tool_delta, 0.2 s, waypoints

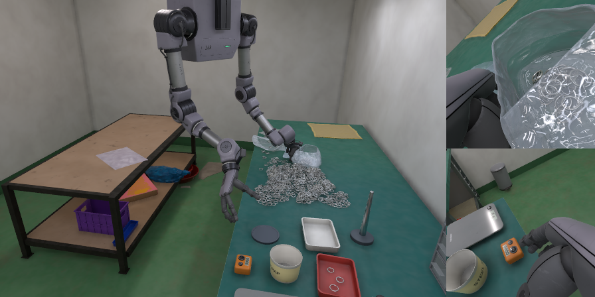R 82 575 880, 65 66 -39, -70 32 -64, 96, tips 15 -12 123, 26 105 124, 5 106 125, -16 106 122, -40 102 103. L 417 726 1606, 0 100 0, -57 0 -83, 6, tips 16 -32 108, 22 -62 109, 5 -44 74, -11 -41 66, -27 -38 60. Base. Camera 723, 0 38 93, 100 -1 0

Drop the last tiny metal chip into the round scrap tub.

R500500500t500500500 L499501501500500500494t500496500i500505500m500500500r500500500l500500500 B500500500
